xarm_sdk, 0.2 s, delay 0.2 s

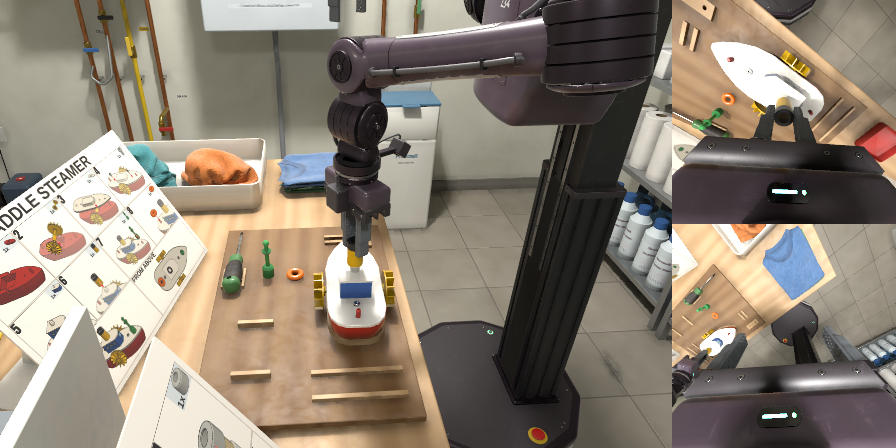R 396 -151 437, 0 0 -100, -53 -85 0, 110. L 421 289 158, 0 0 -100, -48 88 0, 26. Base. Camera 498 950 615, -6 -84 -53, -100 7 0
right.set_servo_cartesian([396.0, -150.9, 436.9, 179.9, 0.1, -31.9])
right.set_gripper_position(850)
left.set_servo_cartesian([421.3, 289.1, 158.1, 179.9, -0.2, -151.4])
left.set_gripper_position(199)
base.move(0.0, 0.0, 0.0)

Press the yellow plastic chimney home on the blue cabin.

right.set_servo_cartesian([396.1, -150.9, 436.9, 179.9, 0.1, -31.9])
left.set_servo_cartesian([421.3, 288.9, 151.6, 179.9, -0.1, -151.4])
left.set_gripper_position(0)
